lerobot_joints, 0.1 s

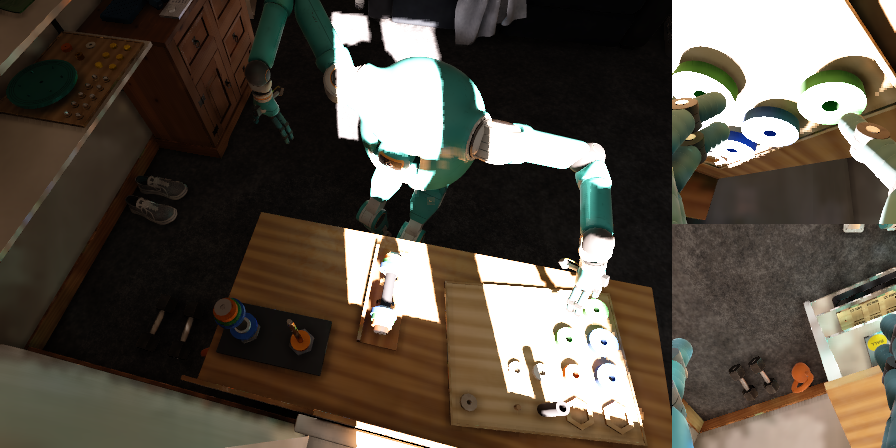R joints 88 146 -77 144 109 -68 -72, 225 -435 190, 0 -1 -100, 0 100 -1, 126, tips 0 -75 146, 12 74 147, -12 74 147. L joints -32 45 56 121 50 -79 -31, 184 675 79, 22 41 -88, -94 33 -8, 78, tips 0 48 146, 12 -48 147, -12 -47 147. Torso joints 402. Base. Camera 833 299 1181, -37 -30 -88, -56 82 -4
{"right_j1.pos": 88.2, "right_j2.pos": 146.5, "right_j3.pos": -77.1, "right_j4.pos": 143.7, "right_j5.pos": 109.1, "right_j6.pos": -68.5, "right_j7.pos": -72.5, "right_grip.pos": 100, "right_thumb_x.pos": 0.0, "right_thumb_y.pos": -74.9, "right_thumb_z.pos": 145.6, "right_index_x.pos": 11.5, "right_index_y.pos": 73.7, "right_index_z.pos": 146.7, "right_middle_x.pos": -11.5, "right_middle_y.pos": 73.7, "right_middle_z.pos": 146.7, "left_j1.pos": -31.5, "left_j2.pos": 45.2, "left_j3.pos": 55.8, "left_j4.pos": 121.2, "left_j5.pos": 50.4, "left_j6.pos": -79.0, "left_j7.pos": -31.4, "left_grip.pos": 62, "left_thumb_x.pos": 0.0, "left_thumb_y.pos": 47.9, "left_thumb_z.pos": 145.6, "left_index_x.pos": 11.5, "left_index_y.pos": -47.5, "left_index_z.pos": 146.9, "left_middle_x.pos": -11.5, "left_middle_y.pos": -47.1, "left_middle_z.pos": 146.5, "t1.pos": 402.5, "forward.pos": 0.0, "left.pos": 0.0, "turn_left.pos": 0.0}

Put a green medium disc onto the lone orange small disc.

{"right_j1.pos": 88.2, "right_j2.pos": 146.4, "right_j3.pos": -77.1, "right_j4.pos": 143.6, "right_j5.pos": 109.0, "right_j6.pos": -68.5, "right_j7.pos": -72.4, "right_grip.pos": 100, "right_thumb_x.pos": 0.0, "right_thumb_y.pos": -74.9, "right_thumb_z.pos": 145.6, "right_index_x.pos": 11.5, "right_index_y.pos": 73.6, "right_index_z.pos": 146.8, "right_middle_x.pos": -11.5, "right_middle_y.pos": 73.6, "right_middle_z.pos": 146.8, "left_j1.pos": -32.9, "left_j2.pos": 43.6, "left_j3.pos": 56.6, "left_j4.pos": 115.6, "left_j5.pos": 51.2, "left_j6.pos": -74.6, "left_j7.pos": -36.7, "left_grip.pos": 62, "left_thumb_x.pos": 0.0, "left_thumb_y.pos": 48.1, "left_thumb_z.pos": 145.6, "left_index_x.pos": 11.5, "left_index_y.pos": -47.9, "left_index_z.pos": 146.8, "left_middle_x.pos": -11.5, "left_middle_y.pos": -47.2, "left_middle_z.pos": 146.5, "t1.pos": 402.5, "forward.pos": 0.0, "left.pos": 0.0, "turn_left.pos": 0.0}
